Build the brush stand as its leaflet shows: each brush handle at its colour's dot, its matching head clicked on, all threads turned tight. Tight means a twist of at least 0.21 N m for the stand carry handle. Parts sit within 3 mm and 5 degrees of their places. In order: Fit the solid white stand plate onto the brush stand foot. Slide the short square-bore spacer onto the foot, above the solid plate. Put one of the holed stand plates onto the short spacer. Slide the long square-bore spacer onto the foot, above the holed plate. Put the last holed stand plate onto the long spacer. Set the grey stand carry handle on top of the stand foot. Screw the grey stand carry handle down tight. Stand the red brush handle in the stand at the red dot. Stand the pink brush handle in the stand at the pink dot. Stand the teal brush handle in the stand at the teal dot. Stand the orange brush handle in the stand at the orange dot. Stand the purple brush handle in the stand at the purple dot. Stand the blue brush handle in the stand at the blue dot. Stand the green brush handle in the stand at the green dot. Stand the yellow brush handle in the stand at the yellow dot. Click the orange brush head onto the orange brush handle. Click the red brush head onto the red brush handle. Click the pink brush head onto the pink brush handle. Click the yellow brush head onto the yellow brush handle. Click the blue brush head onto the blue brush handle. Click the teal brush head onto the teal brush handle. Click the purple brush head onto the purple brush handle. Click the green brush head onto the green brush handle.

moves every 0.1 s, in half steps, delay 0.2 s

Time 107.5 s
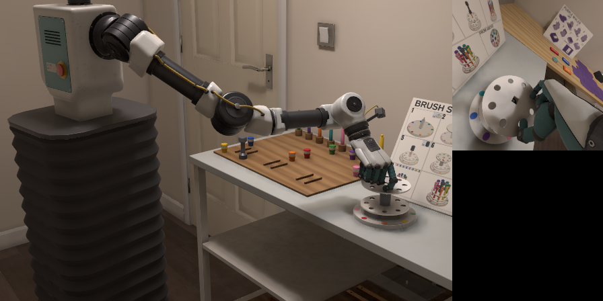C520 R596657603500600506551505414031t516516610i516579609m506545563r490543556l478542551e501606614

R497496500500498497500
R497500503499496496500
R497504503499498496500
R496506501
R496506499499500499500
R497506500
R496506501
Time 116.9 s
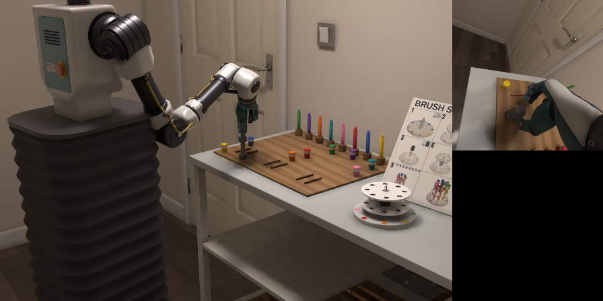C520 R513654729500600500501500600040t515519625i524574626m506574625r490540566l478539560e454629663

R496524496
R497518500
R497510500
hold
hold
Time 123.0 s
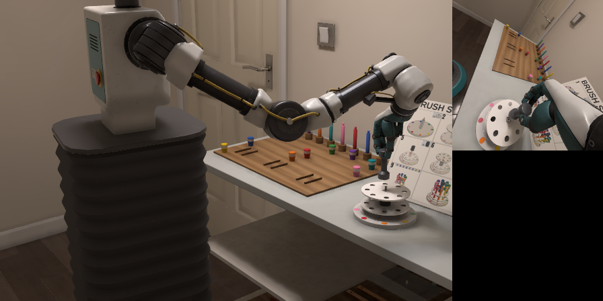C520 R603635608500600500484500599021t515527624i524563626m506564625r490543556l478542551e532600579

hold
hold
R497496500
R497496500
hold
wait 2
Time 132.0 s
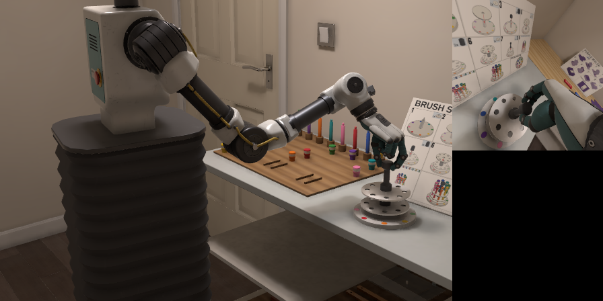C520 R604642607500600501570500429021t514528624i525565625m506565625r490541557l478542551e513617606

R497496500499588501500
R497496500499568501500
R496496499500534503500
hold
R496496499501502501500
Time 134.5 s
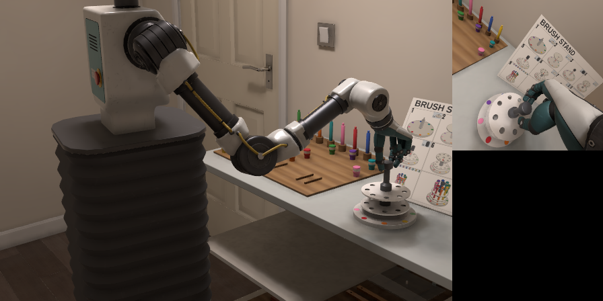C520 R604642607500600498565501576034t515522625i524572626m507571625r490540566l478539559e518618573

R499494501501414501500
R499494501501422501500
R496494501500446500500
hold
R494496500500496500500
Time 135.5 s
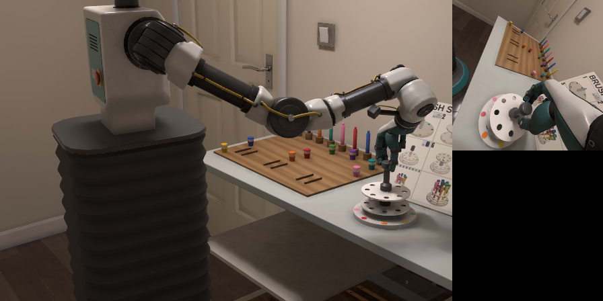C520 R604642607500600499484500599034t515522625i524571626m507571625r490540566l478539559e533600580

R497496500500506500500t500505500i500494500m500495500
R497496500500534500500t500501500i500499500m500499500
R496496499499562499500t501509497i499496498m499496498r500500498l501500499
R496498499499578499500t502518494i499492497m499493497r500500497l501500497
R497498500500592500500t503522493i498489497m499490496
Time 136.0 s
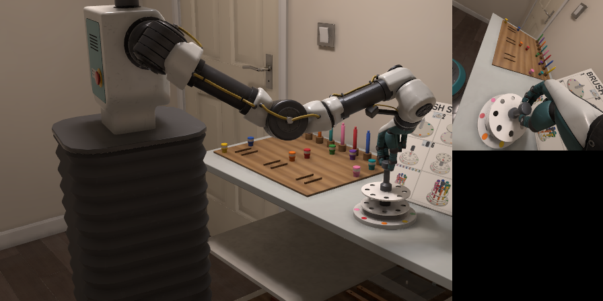C520 R604642607499600499501501600025t514527625i524567626m507567626r490540566l478539559e528607576

R496496501501602499500t503519494r500500497
R497496503500606497500t502519494i498488497r499500497l500500498
R499496501499608499500l501501498
R499496501500612500500r500500497l501501498
R499498501500610500500l500501498
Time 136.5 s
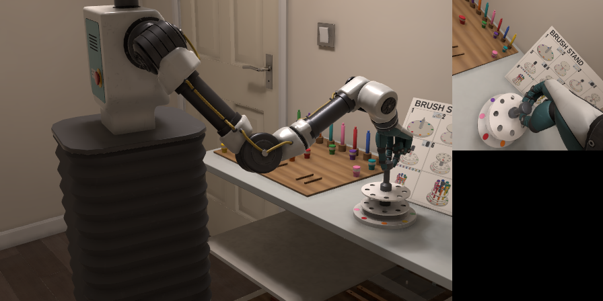C520 R603642607500600500579500561022t515529624i524566625m506566625r490540562l479539556e512623577

R499498501497610500500r500501497l500500498
R500498500497612500500
R500498500497610500500r500501498l500501498
R499498499499610501500
R499498499499610501500t502521493r500501498
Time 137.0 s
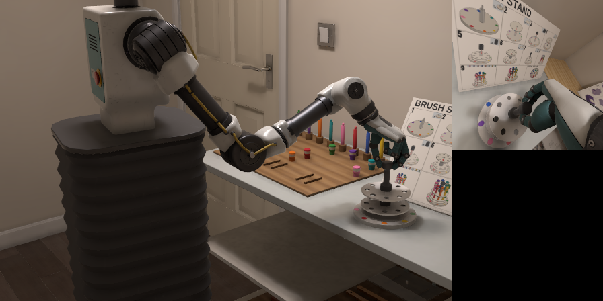C520 R603642607500600501593500463022t515529624i524566625m506565625r490541558l479540553e509622600

R499496499497608500500
R499496499496596501500
R499496499499586501500
R497496497500568503500
R496496496500538503500t505521494i498491497r499501499
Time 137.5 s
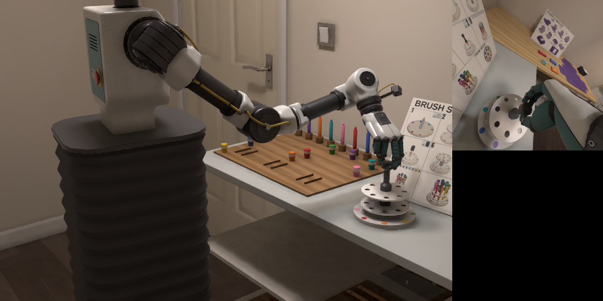C520 R604642607501600499523499403022t513528624i524565625m506565625r490542556l478541551e523604611

hold
hold
Rt504518495i499492498m500493498
R496496499499496501500t501508498i500497499m500497499
R496496499500470500500t500499500i500501500m500501500
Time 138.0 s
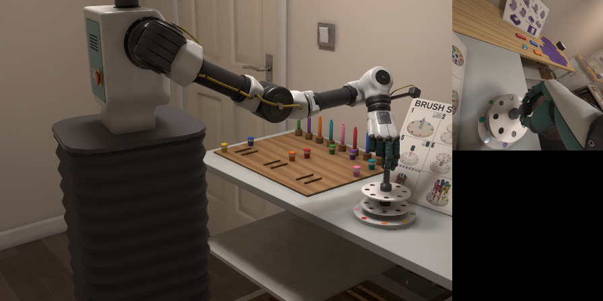C520 R604642607500600500499500400022t513528624i523565625m506565625r490543556l478541551e526598612

R496496499501440501500t499497500i500503500m500503500
R496496499501422501500t500496500i500504500m500505500
R496498499499408501500t499497500i500504500
R497498500500396500500m500502500
R496498501500390500500t500498500r500499504l500499502
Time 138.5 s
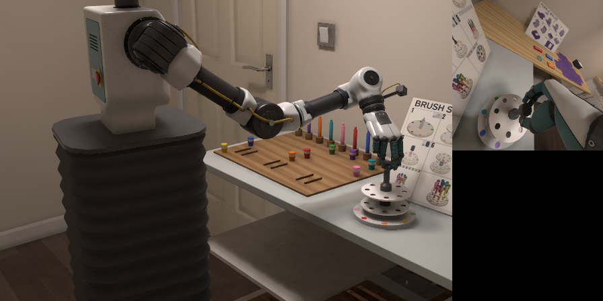C520 R604642607500600501544501410030t513524624i523569625m505569625r490543556l478541551e515614607

R496496501499390499500t501499500i500501500m501501500l501498505
R497496500499392499500r500498507l500499504
R499496501500392500500t501500500
R499496501501390501500t501500500r500500503l500500502
R499496501501388501500r500500502
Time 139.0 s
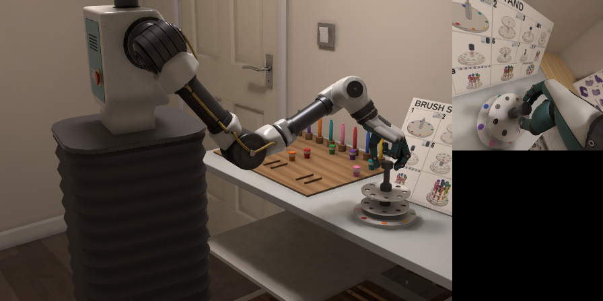C520 R604642607500600499600500490034t514522624i523571625m506571625r490541562l478540555e508625590

R497496503503390500500r500500502
R497496503503390500500r500500502l500500502
R497494500501392501500r500500502
R497494500501396501500
R499494501501408501500l501500501
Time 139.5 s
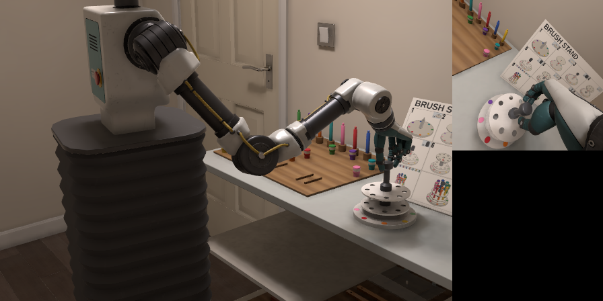C520 R604643607500600499559500581034t515522624i523571625m506571625r490541565l478540558e519616572

R499494501500416500500
R497494503500430500500
R496494501500460500500l500499501
hold
R494496500500498500500
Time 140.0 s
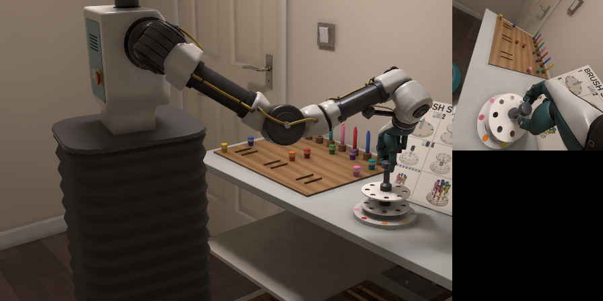C520 R604642607500600500486500599034t515522624i523571625m506571625r490541566l479540559e532600580

hold
R497496500
Rt500505500i500495500m500496500
hold
R496496501500502500500t500505500i500495500m500496500
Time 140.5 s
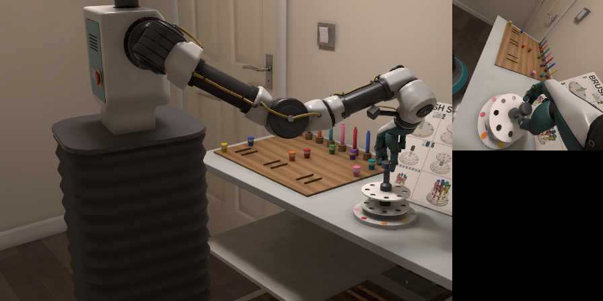C520 R604642607500600500484500599034t515522624i523571625m506571625r490540566l478539560e532600580

Rt500504500i500495500m500496500
R497496500500510500500t500499500i501500500m500496500
R497496500500538500500i500501500m500498500
R497496500500566500500t501508498i499496499m500498499r500500499l501500499
R496498499500582500500t502517496i499491498m500495498r500500497l501500497
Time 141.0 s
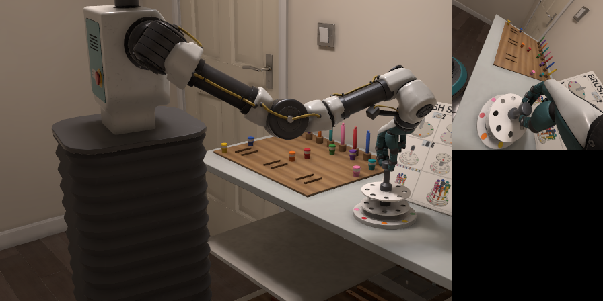C520 R604642607500600500491500600026t514525625i524566626m506566625r490540566l478539560e530604577

R494498500500592500500t503523493i498488497m499490496
R496496501500602500500r500500497l501501497
R497498503500608500500i498487496m499489496r500500497l501501497
R497498503500610500500
R497496503500610500500r500500497l500500498
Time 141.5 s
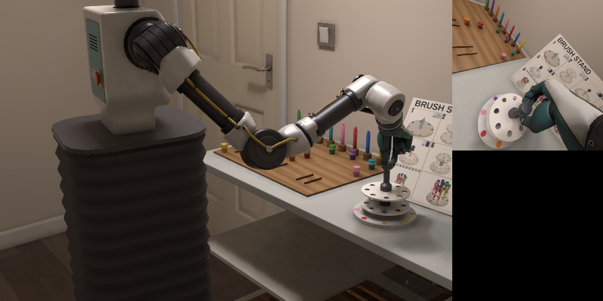C520 R604642607500600500569500573022t514529624i524566626m506565625r490540563l479539556e514621574

R497498503499610499500r500500497l500500498
R499498501497610500500
R499496501499610501500r500501497l500501498
R499498501499610501500
R499498501499608501500
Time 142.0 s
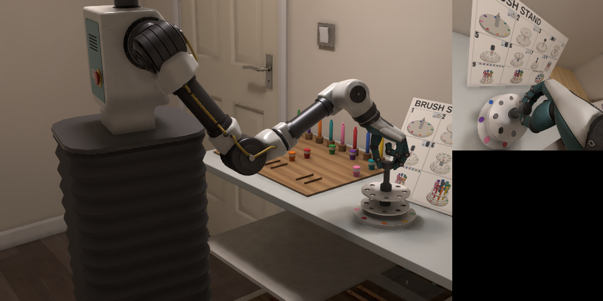C520 R604642607500600501597500478021t514528624i524565625m506565625r490540559l479540553e508624596

R499496501499610501500
R499496501499604501500i498489497m500492497r500501499l500501499
R499496501499594501500
R499496501500584503500
R499496501500564503500t505522493r499501499
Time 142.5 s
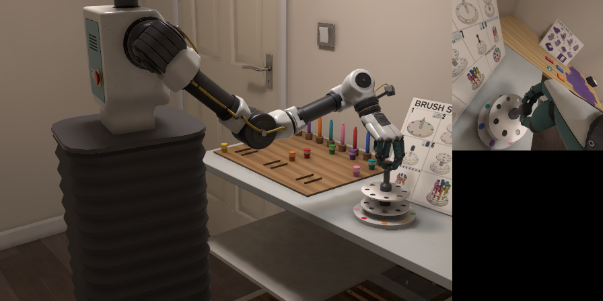C520 R604642607501600501535500406021t513528624i524564625m506564625r490542557l478541551e520608610

R497496500499530501500
hold
hold
Rt505516495i499492497m500493497
R497496500500496503500t502506499i500497499m500498499
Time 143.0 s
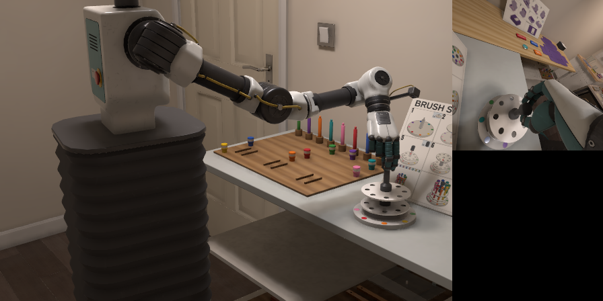C520 R604642607501600500499500400021t512528624i524564625m506565625r489543556l478542551e526599612

R497496500500466503500t500499500i500501500m500501500
R499496501501436504500t500497500i500503500m500503500
R496496501501416504500t500496500i500505500m500505500
R496498501501402501500t501495500i500506500m500506500r500500503l501498504
R496498501500392500500t502497500m500504500r500499504l500499503
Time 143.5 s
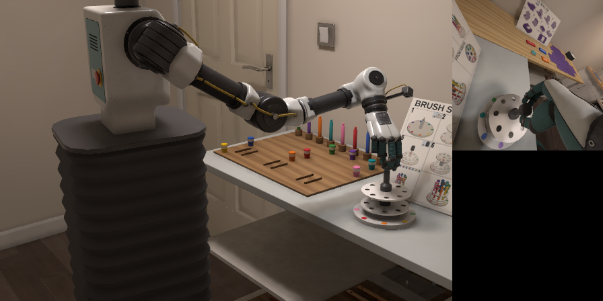C520 R604642607499600501530501405027t513525624i524567625m506567625r489543556l478542551e519610609

R497494500501390499500t502499500r501498507l501498506
R497494500501390499500r500499504l500500503
R497496500501390499500r500501504l500500503
R499496501501390499500i500499500r500500502l500500502
R499496501501390499500r500500502
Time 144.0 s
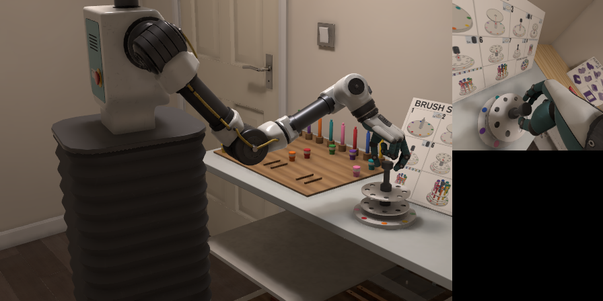C520 R604642607499600500597501475035t514522624i524572625m506572625r490541563l478540557e508624593

R497494503503392500500
R496494501501390501500r500499501l501500501
R497496500501390501500r500499501
R499496501504392501500
R499494501504398501500r500500501
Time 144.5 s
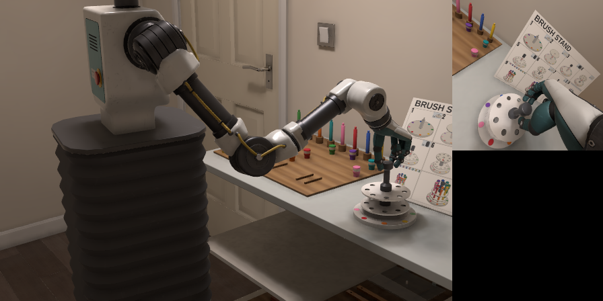C520 R604642607499600499571501571034t515522624i524571625m506572625r490541565l479539559e517619573

R497492500503408500500
R497492500501420501500
R496494501500436500500
R496494501501464499500
hold
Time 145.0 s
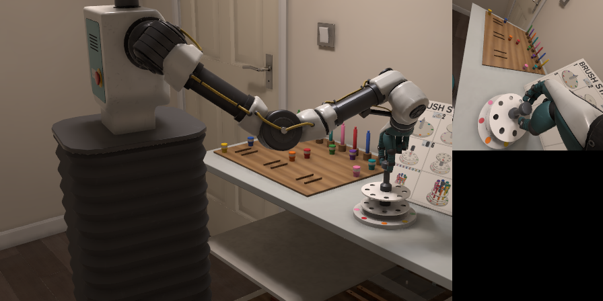C520 R604642607499600500494500600034t515522624i524571625m506572625r490540566l479540559e532601579

hold
hold
Rt500504500i500495500m500495500
hold
Rt500504500i500495500
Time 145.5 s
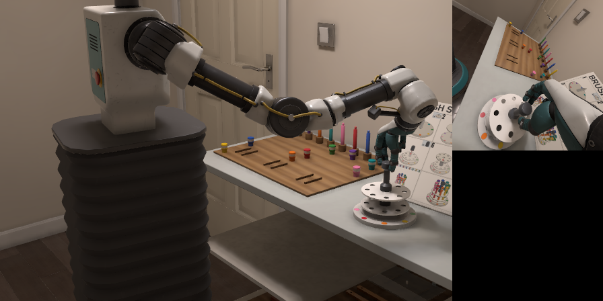C520 R604642607499600501484499599034t515522624i524571625m506572625r490540566l479540559e533600580

R497496503500506500500t500504500i499494500m500495500
R497496500499532501500i499499500
R496496499499560501500t500499500m500495500
R496496499499576499500t501504499i499496499m500498499
R497498500499588499500t502512497i499491498m500495498r500500498l500500499
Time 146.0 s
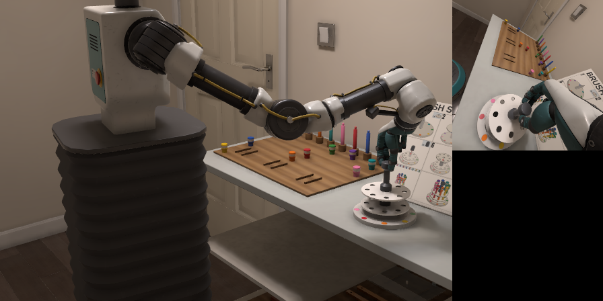C520 R604642607498600500500500600025t514526624i524566626m506565626r490540566l479540559e528606576

R497498500500600500500t502520495i499487497m500491496r500500497l500500497
R497498500500608500500t502521493i498487496m500489495
R497498500499610501500t503521494r500500497
R496498501497610500500i498487496r500500497l501501498
R497498500497610500500l501501498
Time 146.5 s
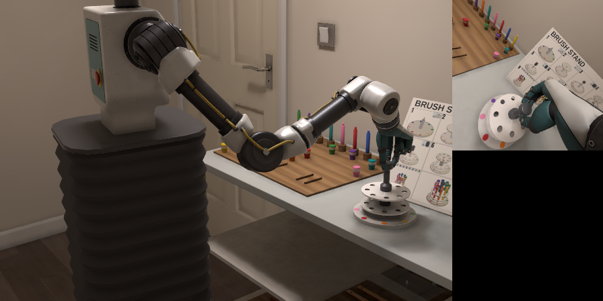C520 R604642607499600501578500562022t514528624i524564626m506565625r490540563l479540557e513622577

R497498500497610500500r500500497l501501498
R497498500497612503500m499489496l500500498
R497498500497610503500r500501497l500500498
R496498501496608501500
R496498501496610501500r500501498l500501498
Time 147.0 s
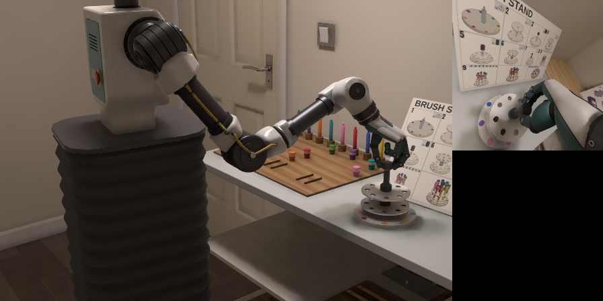C520 R604642607499600501593502464021t514528624i525564626m506565625r490540559l479541554e510622599

R497498500497608500500
R497498500497594500500
R496498501499584501500m500490496r499501499
R496498501500570500500
R497498500500540500500
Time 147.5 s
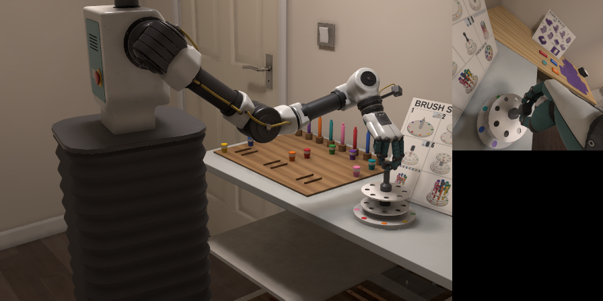C520 R604642607499600500524500403021t514528624i525564626m506564625r490541557l478542551e523604611

R496496501500514500500
hold
hold
Rt503515496i498491497m500493497r500501499
R497498500500494500500t501504499i499497499m500498499r500501500
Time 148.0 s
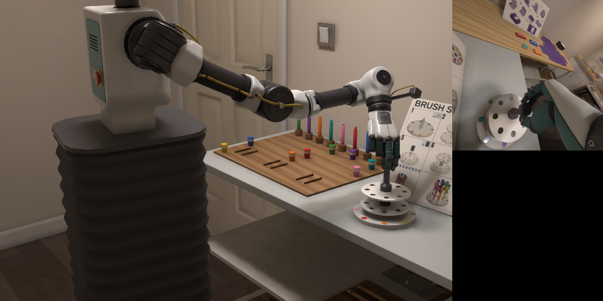C520 R604642607499600500498500400021t514528624i525564626m506565625r490542556l478542551e526598612

R499498501500470500500t500499500i500501500m500501500r500499500
R496498501501442499500t500497500i500503500m500503500r500499500
R496498501501426499500t500495500i500506500m500505500r500499501
R497498500500412497500t500494500i499507500m500506500r500498503l500498504
R499496501500398497500t500497500m500504500r500499506l500499503
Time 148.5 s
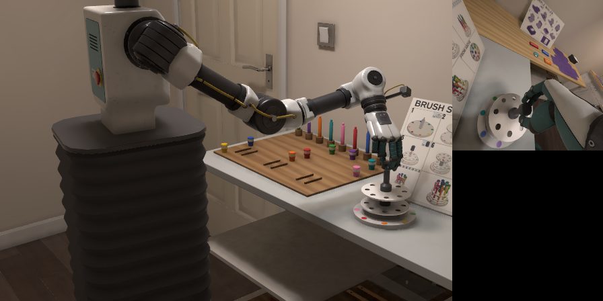C520 R603642607499600501535501406028t514524624i525568626m506568625r490541557l478542551e519610609

R497496500499392499500t501500500i499502500r500500504l500499506
R496496499499388499500r500500503l501499504
R497496500500390500500i500499499r500500502l501499504
R499496501501390499500r500500502
R499496501501390499500i500499500r500500502
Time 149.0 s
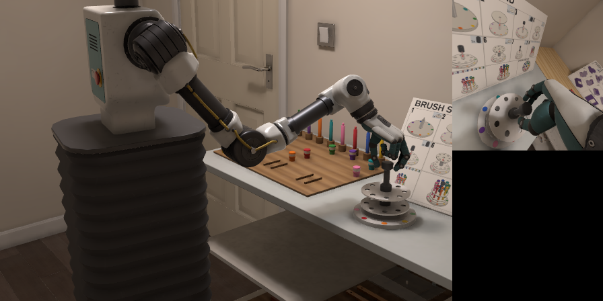C520 R603642607499600500598501479035t515522624i524572626m506572625r490540563l479539558e508624595

R497496500500390500500r500500502l500500501
R497496500501390501500r500500502
R497496500501390501500
R497496500501392501500
R499496501501396501500
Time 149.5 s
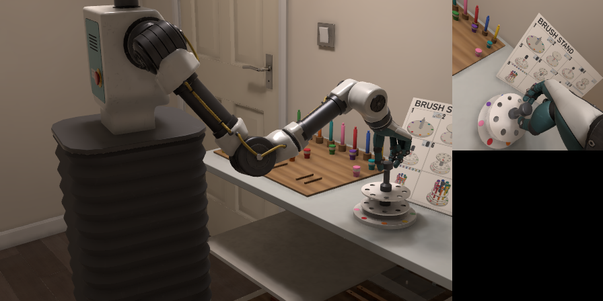C520 R604643607500600499567501574034t515522624i524571626m506572625r490540566l478539559e515620574

R499494501503406500500
R499494499501416501500
R497496500500428500500
R496494501500456500500
R494494500500484500500
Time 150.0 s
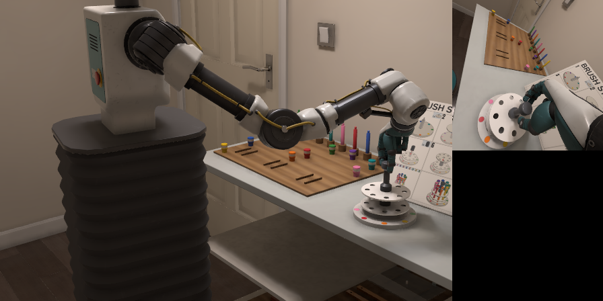C520 R604643607500600500490500600034t515522624i524571626m506572625r490540566l478539560e531602579

hold
hold
Rt500504500i500494500m500495500
hold
Rt500504500i500494500m500495500
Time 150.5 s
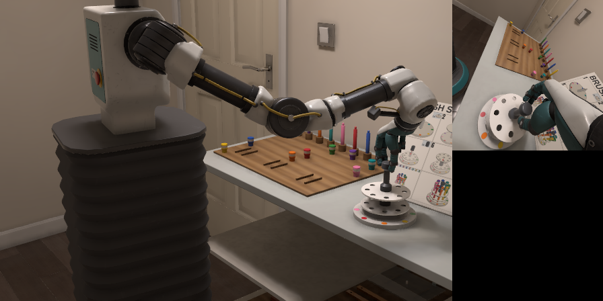C520 R604643607500600500483500599032t515523624i524570626m506571625r490540566l478539560e533600580

R499496501500506500500t500504500i500499500m500495500
R497496500500532500500t500499500m500495500
R497496500500560500500t499500500i500498500m500499500
R496498499500576500500t500508498i499493498m500497498r500500499l501500499
R496498499500590500500t502517496i499490498m499493497r500500497l501500497
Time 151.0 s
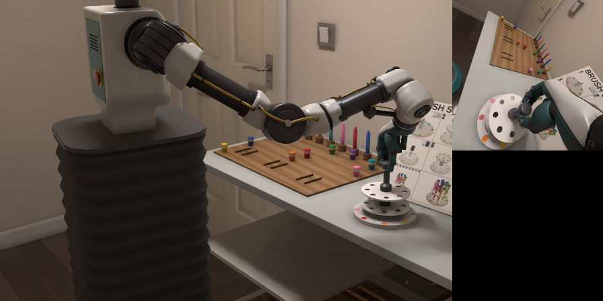C520 R604642607499600500506500600026t515525624i524566626m506565626r490540566l478539560e528607576

R496498501500600500500t503522493i498488496m499489495
R497496503500606500500t503520494i498488496r500500497
R497496503500610500500t503520494i498487496m500489496r500500497l501500497
R499496501500612500500
R499496501499610501500r500500497
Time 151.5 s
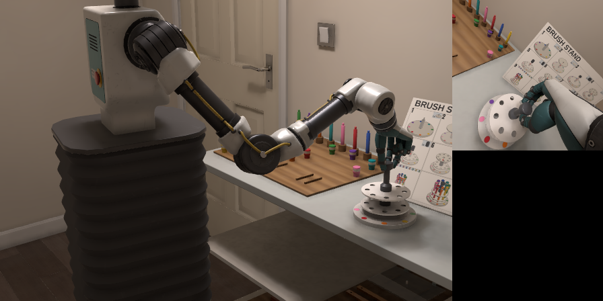C520 R604643607500600501584500554022t514528624i524564626m506565625r490540562l479539556e512623576

R497498500497608500500r500501497l500500498
R496498501497610500500
R497498503499610501500
R499498501499610501500r500501498l500501498
R499498501499610501500
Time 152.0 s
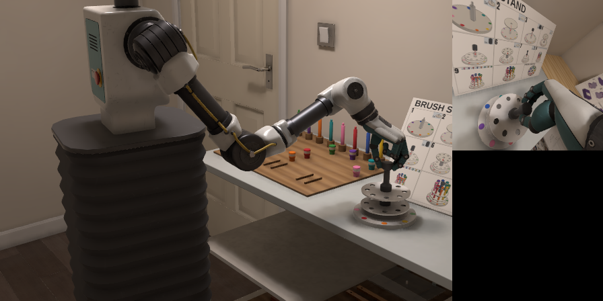C520 R604643607500600501589500455022t514528624i525564626m506565625r490541558l479539553e509623599

R497498503499610501500
R496496501499598501500r499501499l500501499
R499496501500584503500
R499496501500570503500
R496496501500540500500
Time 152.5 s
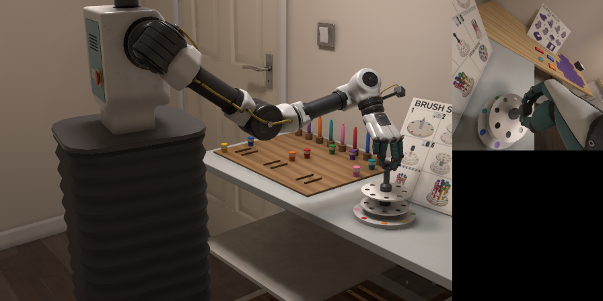C520 R604643607500600500517500401022t513528624i525564626m506565625r490542556l478541551e522604611

hold
hold
Rt504519494i498489496m499490496r500501500l500501500
R496496501500496500500t502509498i499495499m500496499
R497496503500468500500t500499500i500501500m500501500r500499500l500499500
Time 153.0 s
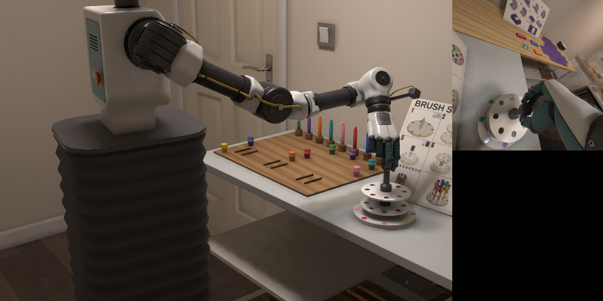C520 R604643607500600500499500400022t514528624i525564626m506565625r490542556l478541551e526599612

R499496501500438500500t499497500i500503500m500503500r500499500l500499500
R497496500500420500500t499495500i500504500m500504500
R496498501500406500500t500495500i499507500m500506500r500499502l501499502
R497498500500396500500t501497500i499505500r500499506l501499505
R496498499500390500500t501499500m500502499r500499505l501499504
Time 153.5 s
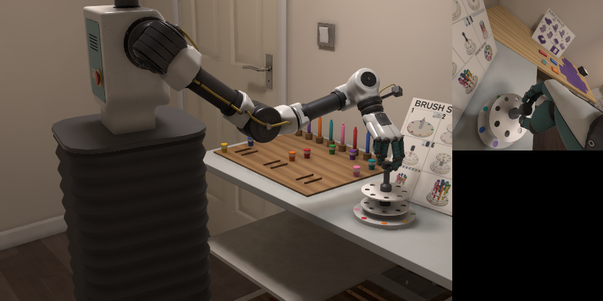C520 R604643608500600501554501416031t514523624i525569626m506570626r490541556l478541551e515614607

R496496499501392499500
R497496500501390499500m500499500r500500502l500500502
R499494501500390500500r500500502
R499496501500390500500r500500502
R499496501501390499500i500499500r500500502l501500502
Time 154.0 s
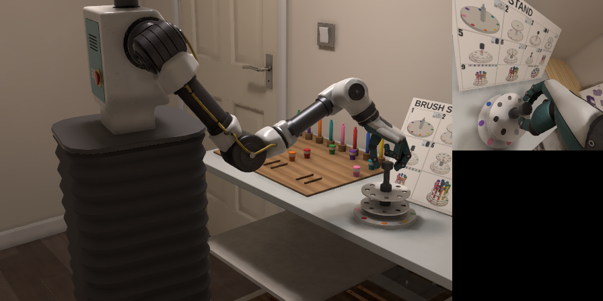C520 R604643607499600500600501504035t514522624i524572626m506571625r490540562l478540556e508625589

R497496500503390500500r500500502
R497496500501392501500r500500502
R497496500501392501500r500500502l500500501
R497494500501396501500
R499494501503408500500
